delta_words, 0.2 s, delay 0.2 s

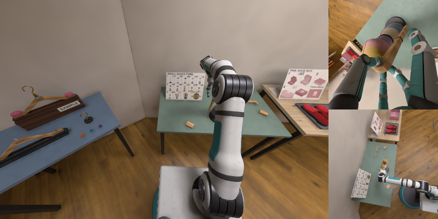R 424 535 681, 60 80 -1, 2 -1 100, 21, tips 0 -18 147, 89 -29 145, 10 15 146, -11 15 146, -89 -29 145. Base. Camera 897, 0 76 65, 100 0 0

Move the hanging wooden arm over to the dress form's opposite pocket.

R right 1 up 4 close 15t500510495i500500500m499493497r501492497l500500500 B500500500
